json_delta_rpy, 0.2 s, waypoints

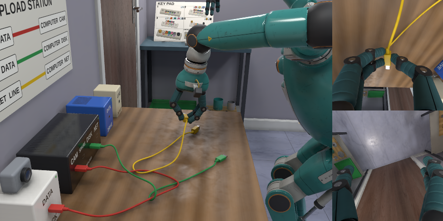R 527 -341 299, 0 0 -100, 0 100 0, 126, tips 0 -75 146, 12 74 147, -12 74 147. L 376 444 84, 17 -9 -98, 88 47 11, 7, tips 0 13 145, 12 -12 146, -12 -11 146. Base. Camera 73 1307 474, 36 -85 -38, -92 -39 1

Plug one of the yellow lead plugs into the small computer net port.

{"right": {"position": {"x": 0.1, "y": 0.0, "z": -0.1}}, "left": {"position": {"x": 32.7, "y": 30.0, "z": 11.2}, "rotation": {"roll": 9.8, "pitch": -15.4, "yaw": 29.4}, "grip": 0.00, "thumb": {"thumb_x": 0.0, "thumb_y": -15.5, "thumb_z": -7.3}, "index": {"index_x": 0.0, "index_y": 12.0, "index_z": -4.9}, "middle": {"middle_x": 0.0, "middle_y": 11.9, "middle_z": -4.8}}, "base": {"forward": -0.4, "left": 0.1, "turn_left": 0.0}}
